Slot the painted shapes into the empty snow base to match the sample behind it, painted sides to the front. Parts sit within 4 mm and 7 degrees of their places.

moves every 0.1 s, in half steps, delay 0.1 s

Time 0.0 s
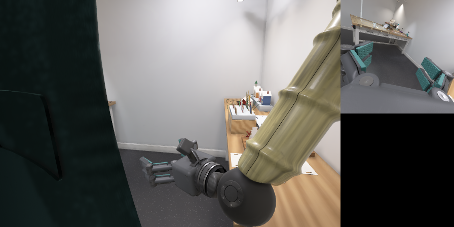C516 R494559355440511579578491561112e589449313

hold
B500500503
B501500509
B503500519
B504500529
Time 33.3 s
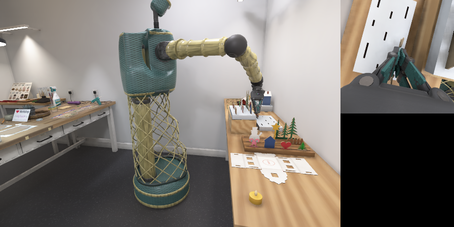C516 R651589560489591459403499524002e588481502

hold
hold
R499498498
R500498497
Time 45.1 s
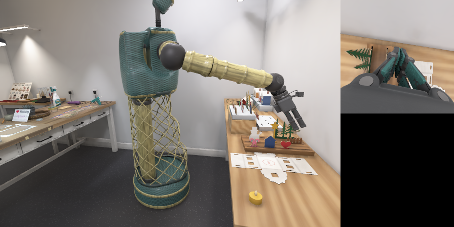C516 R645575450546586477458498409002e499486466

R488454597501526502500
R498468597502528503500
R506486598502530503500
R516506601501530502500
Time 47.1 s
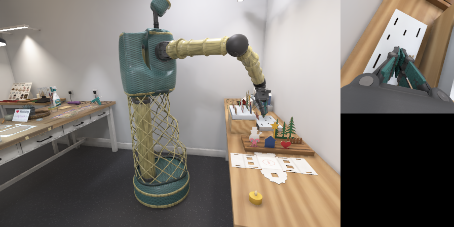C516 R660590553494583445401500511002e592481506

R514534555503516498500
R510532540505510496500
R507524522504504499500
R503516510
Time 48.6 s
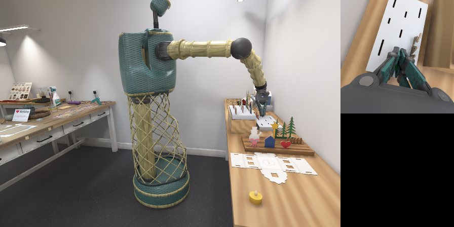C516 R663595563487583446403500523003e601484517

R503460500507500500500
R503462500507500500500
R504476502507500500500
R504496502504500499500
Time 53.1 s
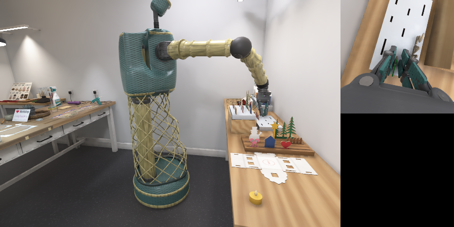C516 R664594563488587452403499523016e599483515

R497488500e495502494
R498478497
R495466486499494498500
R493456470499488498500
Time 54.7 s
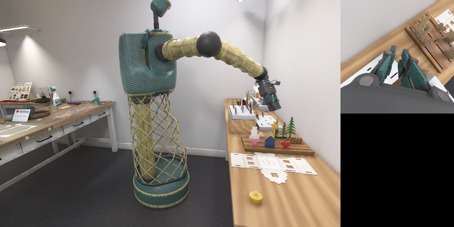C516 R652570508524585454410502457016e543481474

R456484405496464498500e370518470
R451486412498464497500e368516477
R446486415498462497500e369518486
R442486416496462498500e374512492
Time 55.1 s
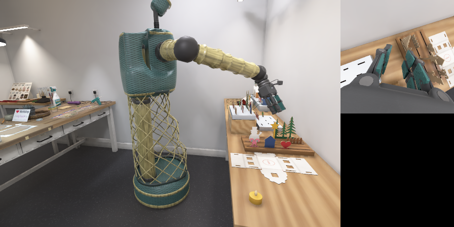C516 R644568487537584461425502434038e515485467

R440486417496464498500
R440488420496464498500
R442494423498464497500
R442506426499464498500
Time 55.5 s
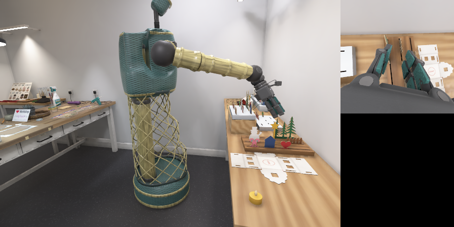C516 R631566465548583473449502414038e483486466

R447520432497468500500
R455532444496472498500
R468542461499480498500
R478546474499486498500
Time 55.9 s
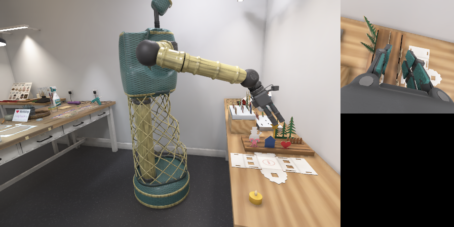C516 R621570451554583483468501405038e473484468

R487538490
R493528500
R498518507
R499510508
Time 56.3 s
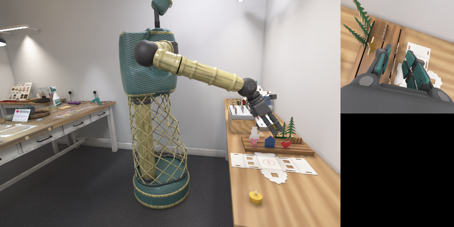C516 R618578447556582486474501403038e472485468

R499504508
hold
R498502507501498502500
hold
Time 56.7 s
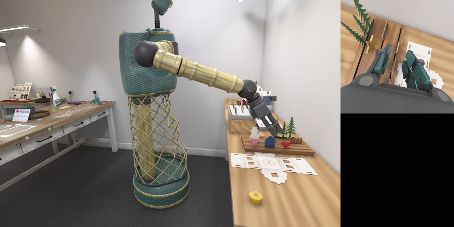C516 R618580447556582486474501403038e472485468

R500502507
hold
hold
hold
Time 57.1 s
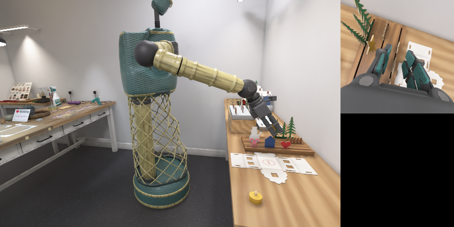C516 R618580447555582486475501403038e472484468

R500504510
R501506512
hold
hold
hold
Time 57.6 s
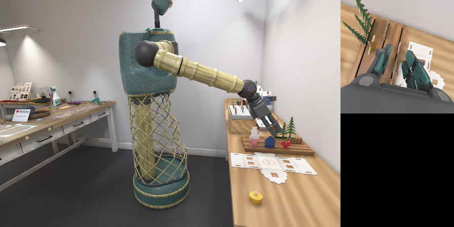C516 R619580448555582486475501403038e472485468

hold
hold
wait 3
R497510502498500501500
R494518502498498501494
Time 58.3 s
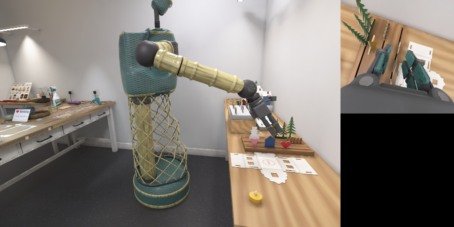C516 R618580448555582486475501403038e473485468

R494534502
R494548502500498500490
R497554502
R498552504
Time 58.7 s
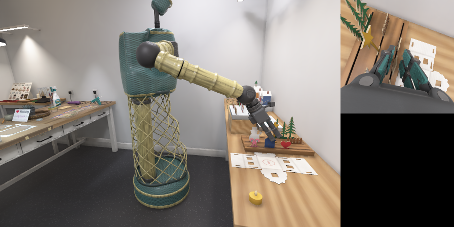C516 R617588447555582486476500403024e474486468

R498540507
R498528507
hold
hold
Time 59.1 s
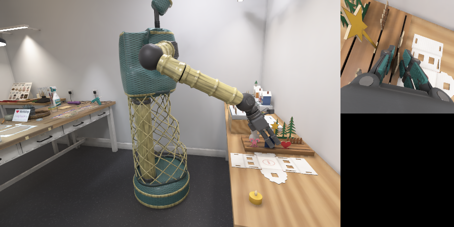C516 R617596446555582486476500403024e477489467

R499502508
R499502508498498501476
hold
hold
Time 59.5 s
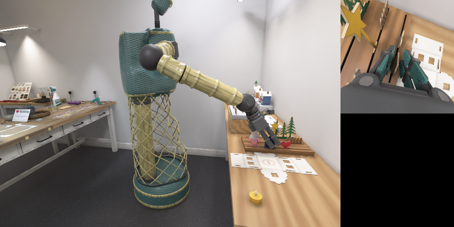C516 R617596446555582486477499403010e477489467

hold
hold
hold
hold
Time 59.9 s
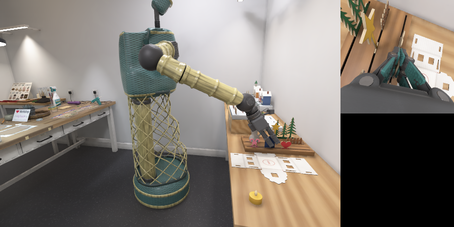C516 R617595446555582486476499403002e477489467

hold
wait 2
R499494508
R499480508
R500462513501504502500
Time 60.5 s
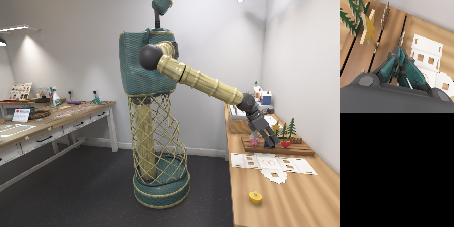C516 R617595446555582486476499403002e476489467

R503444518503506500500
R508424524500510500500
R514412529500512500500
R520408537500518500500
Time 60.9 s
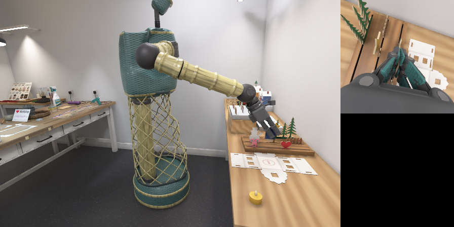C516 R619580449555582483470499404002e472487468

R524412542501522502500e537492492
R529424546500526500500
R533442550500530500500
R538464554500532500500
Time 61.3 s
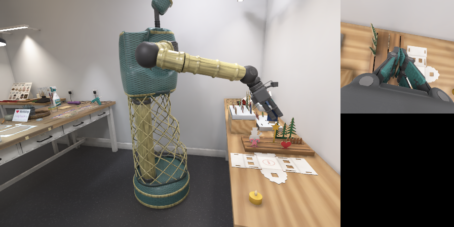C516 R623563456551582475457500410002e474486468

R541484554500534500500
R542500556500536500500
R542508556501538502500
R542516556501538502500
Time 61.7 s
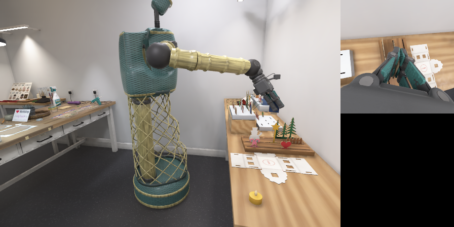C516 R631558468544582463435500424002e488488466

R539522556498536501500
R539528556498536501500
R539534556500538500500
R539536556500538500500
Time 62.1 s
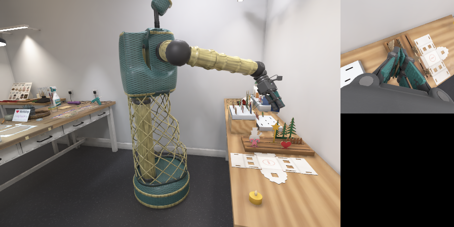C516 R640562481530582450415499448002e518485467

R539538556500536500500
R538538557503536500500
R538538557503536500500
R536536558500536500500
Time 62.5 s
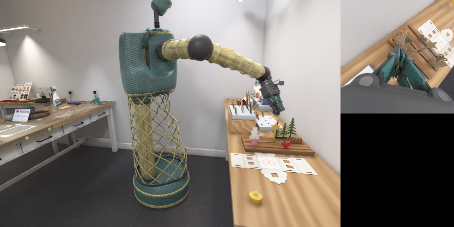C516 R647569492517582445405499470002e537482472

R537536560500536500500
R537538560500538500500
R537538560500538500500
R534540555500534500500
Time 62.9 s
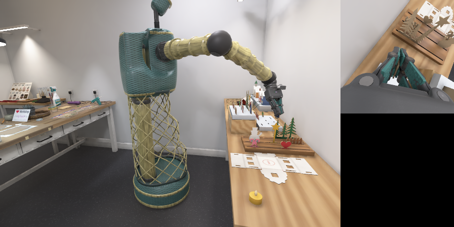C516 R657578505499581442400499501002e567477486

R530542547502528499500
R522536536502522499500e553520540
R516530525502516499500e537522530
R507522512500510500500
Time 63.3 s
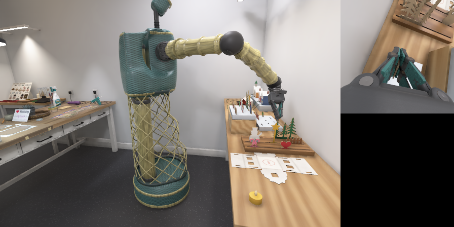C516 R662585514488581443402499520002e579478494

R502512503
R501508494
hold
hold
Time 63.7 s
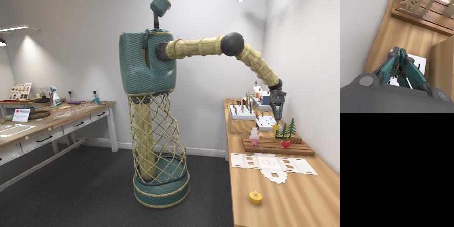C516 R663588516485581443403500524002e582480497

hold
hold
R496496505500500500500
hold
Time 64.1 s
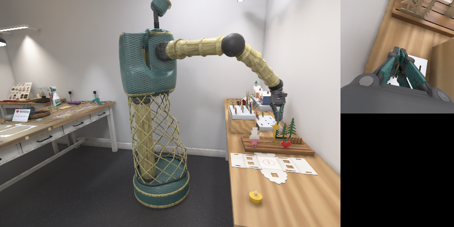C516 R664589515485581444403499524002e582480497

hold
hold
R500498503
hold
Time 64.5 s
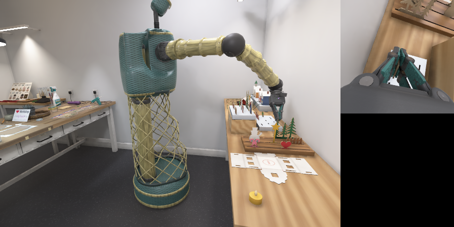C516 R663589516485581444403499524002e582480497

hold
hold
hold
hold
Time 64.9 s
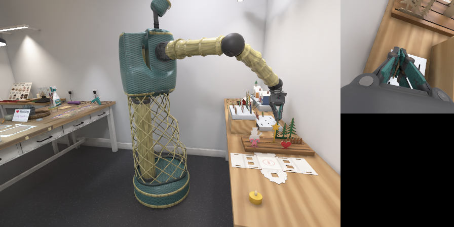C516 R663588516485581443403499524002e582480497

hold
hold
R499496498
R498494497
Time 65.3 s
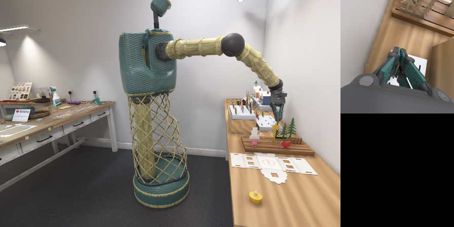C516 R663589516485581444403499524002e582480497

hold
R498496501
hold
hold
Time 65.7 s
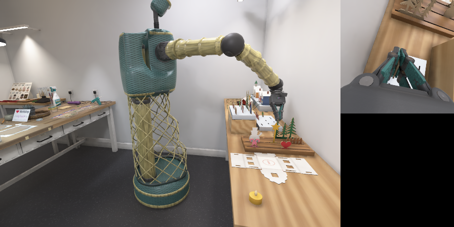C516 R663588515485581444403499524002e581480496

hold
hold
hold
R497506500502500499500
